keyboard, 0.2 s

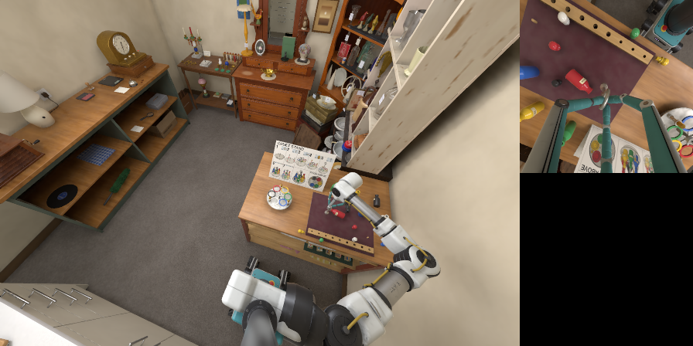R 433 1012 420, 0 100 0, -94 0 33, 6, tips 0 -10 199, 8 3 199, -9 6 201. Base. Camera 1971, 0 84 55, 100 1 0

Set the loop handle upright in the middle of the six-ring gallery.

> a31 r20 w12 j1 x3
